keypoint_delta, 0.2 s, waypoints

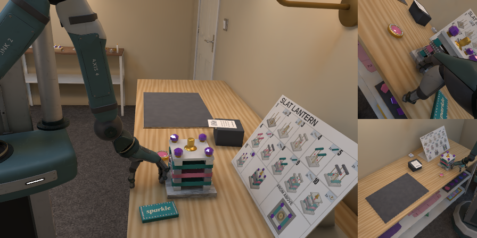R -73 526 732, 1 100 -3, 90 1 43, 78, tips 15 -1 124, 22 94 125, 5 90 125. Base. Camera 545, 2 39 92, 100 -5 0

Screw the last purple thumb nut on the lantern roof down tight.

R512500501496500499504500503t500501500i500500500m499505500 B500500500
